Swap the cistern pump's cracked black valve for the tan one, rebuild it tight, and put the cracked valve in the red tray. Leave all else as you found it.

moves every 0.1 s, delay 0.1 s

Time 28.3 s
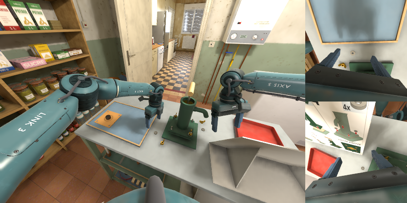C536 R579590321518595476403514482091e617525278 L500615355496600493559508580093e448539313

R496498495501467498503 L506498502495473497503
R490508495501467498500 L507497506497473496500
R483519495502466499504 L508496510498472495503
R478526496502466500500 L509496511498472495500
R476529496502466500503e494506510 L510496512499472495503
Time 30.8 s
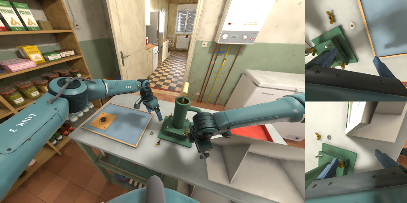C536 R552614319522594526511524404110e606531291 L502612367529596497446519582110e439540313

R486500507500496500500 L480500499500496500500 B500500480
R485500507500496500500 L479500499500496500500 B500500479
R485500507500495500500 L479500499500496500500 B500500478
R484500507500495500500 L477500499500495500500 B500500478
R483500507501495501500 L476500499500495500500 B500500477
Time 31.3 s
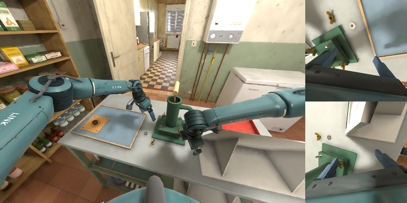C536 R544614323520594527519524405110e600531296 L491612366529596500440519578110e428538312

R483500507500495501500 L476500498500495500500 B500500476
R483500507500496500500 L477500497500495500500 B500500476
R483500506500496500500e485496508 L477500497500496500500 B500500476
R483500506500495500500e484497508 L476500497500496500500 B500500477
R483499505500495500500 L477499496500495500500 B500500477
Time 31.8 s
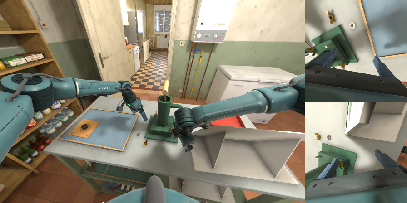C536 R535614326517594529527524407110e593531300 L478612365530595503433519572110e417536309

R484500505500496500500 L478499496499495500500 B500500478
R485500504500496500500 L479500496499496500500 B500500479
R485500504500496500500 L480500496500497501500 B500500480
R485500504500496500500 L482500495500497501500 B500500480
R487500503500496500500 L484500496500496500500 B500500482
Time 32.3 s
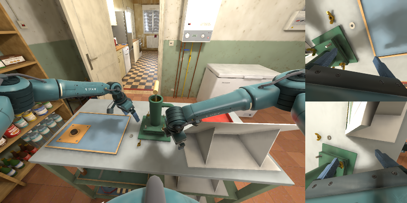C536 R526615329515594530534524409110e586532304 L466613363529596505428519566110e407534305

R488500503501496501500 L484500496500496500500e489495493 B500500484
R489500503501497501500 L486500496500497500500e491495494 B500500486
R491499502500498500500 L488500497500498500500 B500500487
R492499501500498500500 L490500497500498500500 B500500489
R494500501500498500500 L491500497 B500500491
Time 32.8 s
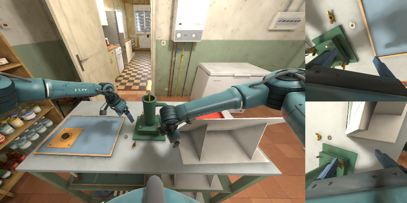C536 R520614330513594531540524411110e581532305 L458612361529596506424519562110e401532301

R495500501 L494500498500499500500 B500500494
L497500499 B500500496
R499501500 L498500500
hold
hold
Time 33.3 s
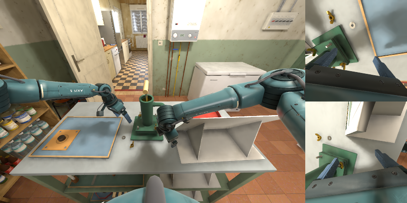C536 R518614331512594532541524412110e579532306 L455612360528596507423519561110e399532300

hold
L501499505
L503498513
L506498525
L508498536
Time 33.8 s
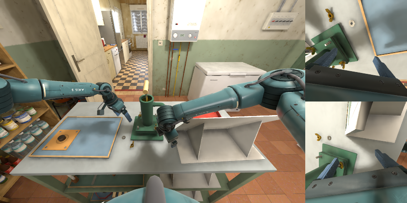C536 R518614331512594532541524412110e579532306 L456612363528596507423519560110e401533301

L509501541
L510504542500499500500
L508505530
hold
L500500502
